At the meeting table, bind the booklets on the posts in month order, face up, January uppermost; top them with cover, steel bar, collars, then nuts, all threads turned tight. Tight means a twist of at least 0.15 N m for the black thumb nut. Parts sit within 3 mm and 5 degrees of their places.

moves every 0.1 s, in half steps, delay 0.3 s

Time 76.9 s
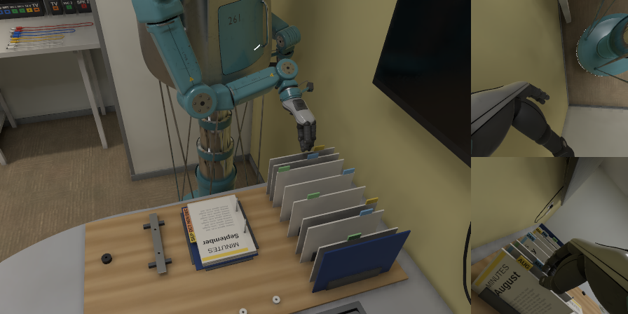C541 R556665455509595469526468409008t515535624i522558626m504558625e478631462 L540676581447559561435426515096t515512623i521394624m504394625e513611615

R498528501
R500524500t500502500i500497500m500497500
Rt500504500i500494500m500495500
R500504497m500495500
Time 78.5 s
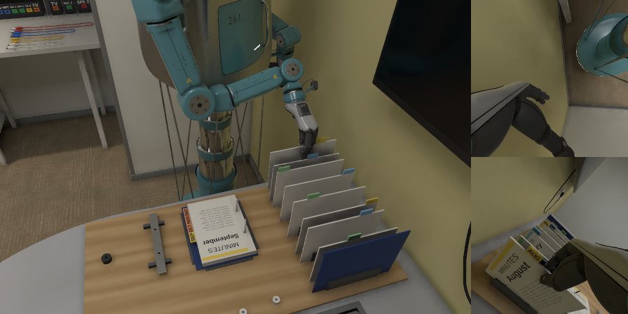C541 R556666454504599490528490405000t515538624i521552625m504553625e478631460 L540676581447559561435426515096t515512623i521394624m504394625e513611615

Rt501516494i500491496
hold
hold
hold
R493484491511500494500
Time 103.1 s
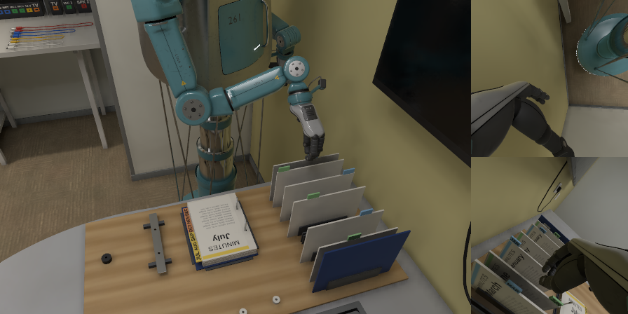C541 R556658438503600495527494404008t515535624i521558625m504558625e477629453 L541676581447559561435426515096t515512623i521394624m504394625e513611614

hold
hold
hold
hold
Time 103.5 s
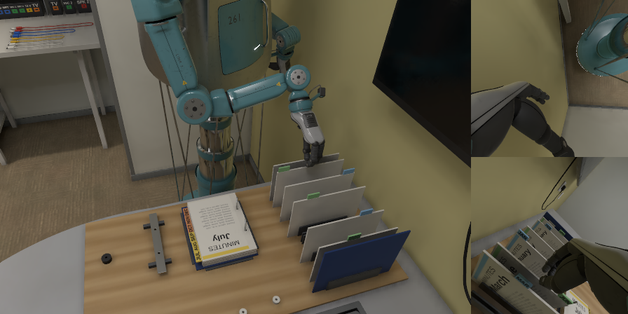C541 R557664439501600494528494404008t515535624i521558625m504558625e477630454 L540676581447559561435426515096t515512623i521394624m504394625e513611614

R500512500
R499524498
R499530498
R500528500
R500526500e498500497
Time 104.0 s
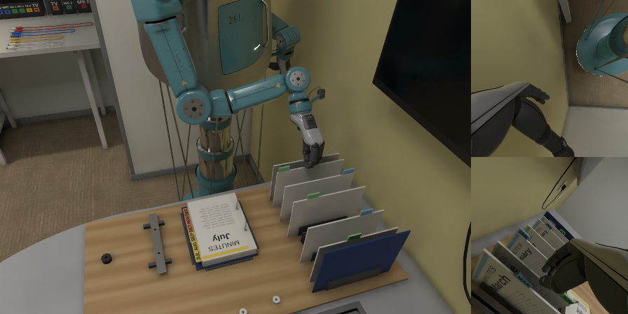C541 R557666439501600494528494404008t515535624i521558625m504558625e477630454 L540676581447559561435426515096t515512623i521394624m504394625e513611614

R500522500
R500512500
hold
hold
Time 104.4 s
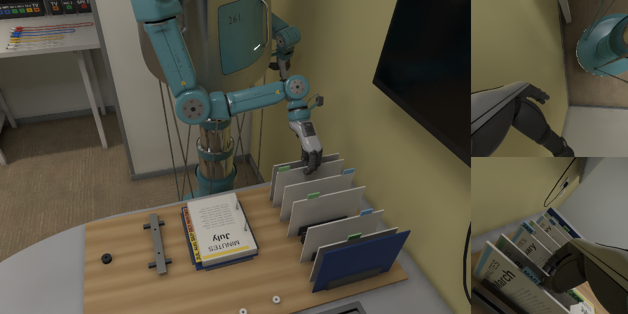C541 R556672439501600494528494404008t515535624i521558625m504558625e476630455 L540676581447559561435426515096t515512623i521394624m504394625e513611614

Rt500505500i500496500m500495500
hold
Rt500505500i500496500m500495500
Rt500499500i500495500m500499500
Rt501504498i500498499m500498499
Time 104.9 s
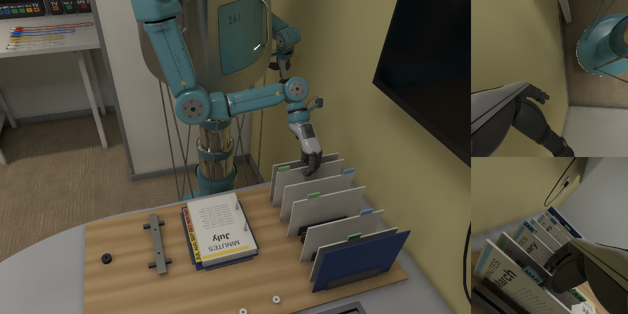C541 R556673439502600494528494404006t515536624i521557625m504557625e476630455 L540676581447559561435426515096t515512623i521394624m504394625e513611614

Rt501511496i500495497m501496498
Rt502517494i499493496m501495497
Ri499492496
R500494500
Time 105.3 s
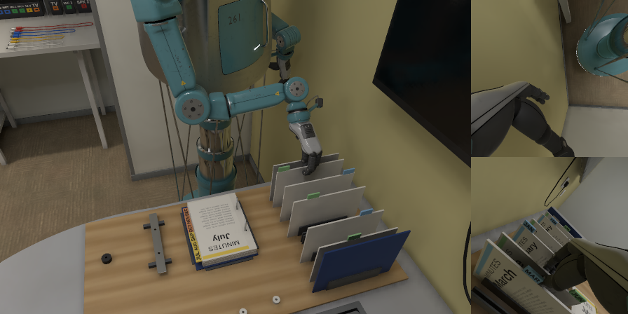C541 R556673439502600494528494404002t515537625i521553626m504554626e476630455 L540676581447559561435426515096t515512623i521394624m504394625e513611614

R500480500
R502466499503500500500
R502458499510500503500
R502464499512500503500
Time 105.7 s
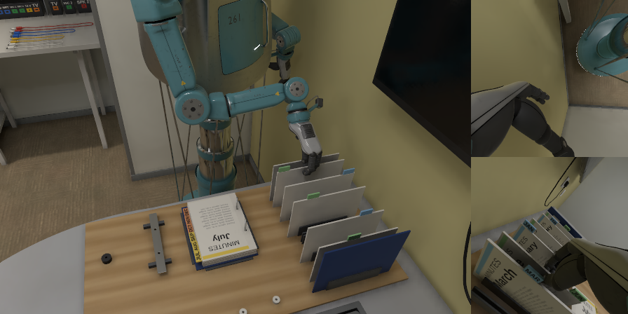C541 R556673439502600494528494404000t515540624i521554625m505554625e476630455 L540676581447559561435426515096t515512623i521394624m504394625e513611614

R500480497
hold
hold
hold
